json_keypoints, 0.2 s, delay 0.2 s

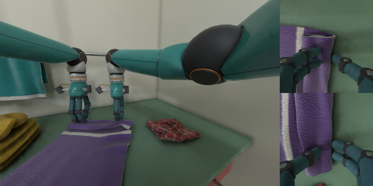R 573 -24 892, -7 1 -100, 99 -15 -8, 18, tips 0 -17 144, 12 18 145, -12 18 145. L 601 118 896, -8 0 -100, 98 -17 -8, 19, tips 0 19 144, 12 -18 145, -12 -17 145. Base. Head -14 14. Camera 199 -23 1087, 94 -24 -24, -24 -97 0
{"right": {"points": [581.7, -25.3, 1011.7, 554.1, -20.9, 893.4, 591.4, -26.6, 890.6], "thumb": [0.0, -17.1, 143.5], "index": [11.5, 17.9, 145.2], "middle": [-11.5, 17.8, 145.4]}, "left": {"points": [611.1, 117.9, 1015.4, 620.2, 114.9, 894.2, 581.9, 121.6, 897.4], "thumb": [0.0, 18.8, 144.3], "index": [11.5, -17.7, 145.5], "middle": [-11.5, -17.1, 145.5]}, "base": [0.0, 0.0, 0.000], "head": [-0.245, 0.244]}

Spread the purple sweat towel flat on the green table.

{"right": {"points": [588.3, -26.8, 999.9, 550.0, -20.5, 884.1, 594.0, -27.2, 877.9], "thumb": [0.0, -21.1, 145.1], "index": [11.5, 20.6, 146.1], "middle": [-11.5, 20.5, 146.2]}, "left": {"points": [615.2, 117.1, 1003.0, 621.1, 115.2, 881.1, 577.0, 122.8, 887.2], "thumb": [0.0, 21.8, 145.1], "index": [11.5, -20.3, 146.3], "middle": [-11.5, -20.6, 146.2]}}
